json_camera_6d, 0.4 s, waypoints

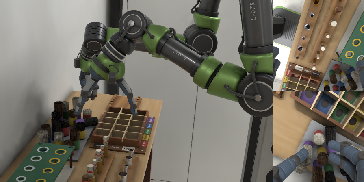R -176 10 1517, -5 93 35, 45 34 -83, 34, tips 0 -26 146, 12 25 147, -12 25 147. L -80 48 1134, -5 93 36, -99 0 -14, 126, tips 0 75 145, 12 -74 147, -12 -74 147. Base. Camera 675, 5 -93 -36
{"right": {"position": [-0.176, 0.010, 1.517], "rotation": [0.894, -0.117, 0.433, 0.446, 0.338, -0.829], "gripper": 0.034, "thumb": [0.000, -0.026, 0.146], "index": [0.012, 0.025, 0.147], "middle": [-0.012, 0.025, 0.147]}, "left": {"position": [-0.080, 0.048, 1.134], "rotation": [0.127, 0.358, -0.925, -0.991, 0.002, -0.135], "gripper": 0.126, "thumb": [0.000, 0.075, 0.145], "index": [0.012, -0.074, 0.147], "middle": [-0.012, -0.074, 0.147]}, "base": [0.000, 0.000, 0.000]}

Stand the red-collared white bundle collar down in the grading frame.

{"right": {"position": [-0.178, 0.070, 1.539], "rotation": [0.893, -0.118, 0.434, 0.447, 0.339, -0.828], "gripper": 0.034, "thumb": [0.000, -0.027, 0.146], "index": [0.012, 0.024, 0.147], "middle": [-0.012, 0.025, 0.147]}, "left": {"position": [-0.080, 0.048, 1.135], "rotation": [0.127, 0.358, -0.925, -0.991, 0.002, -0.136], "gripper": 0.126, "thumb": [0.000, 0.075, 0.145], "index": [0.012, -0.074, 0.147], "middle": [-0.012, -0.074, 0.147]}, "base": [0.000, 0.000, 0.000]}
